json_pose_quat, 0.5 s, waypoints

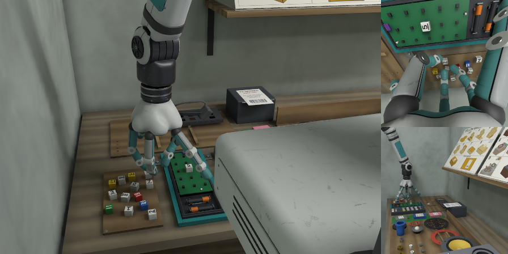R 482 232 882, -3 4 -100, -46 89 5, 23, tips 0 -20 147, 113 -37 129, 11 16 147, -12 16 147, -112 -37 129. Base. Camera -133 320 1289, 86 -23 -46, -25 -97 0
{"arm": {"position": [0.482, 0.232, 0.882], "rotation": [0.008, 0.237, -0.971, -0.024], "gripper": 0.023, "thumb": [0.000, -0.020, 0.147], "index": [0.113, -0.037, 0.129], "middle": [0.011, 0.016, 0.147], "ring": [-0.012, 0.016, 0.147], "little": [-0.112, -0.037, 0.129]}, "base": [0.000, 0.000, 0.000]}

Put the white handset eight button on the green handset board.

{"arm": {"position": [0.455, 0.303, 0.874], "rotation": [0.003, 0.529, -0.849, -0.001], "middle": [0.011, 0.015, 0.147], "ring": [-0.012, 0.016, 0.146], "little": [-0.113, -0.037, 0.130]}}
